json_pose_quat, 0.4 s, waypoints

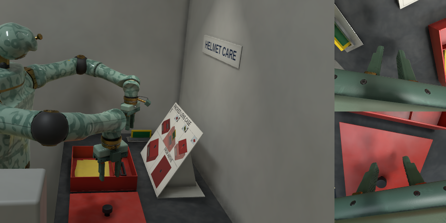R 477 -151 111, 0 10 -100, 86 51 5, 48. L 536 352 121, 1 1 -100, -49 -87 -2, 27. Base. Camera 531 -1320 704, 10 95 -28, 99 -8 9
{"right": {"position": [0.477, -0.151, 0.111], "rotation": [0.025, -0.491, -0.870, -0.043], "gripper": 0.048}, "left": {"position": [0.536, 0.352, 0.121], "rotation": [0.008, -0.968, 0.252, -0.005], "gripper": 0.027}, "base": [0.000, 0.000, 0.000]}

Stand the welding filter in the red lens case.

{"right": {"position": [0.482, -0.212, 0.102], "rotation": [0.005, -0.407, -0.913, -0.014], "gripper": 0.058}, "left": {"position": [0.582, 0.441, 0.116], "rotation": [0.012, -0.999, 0.032, -0.027]}}
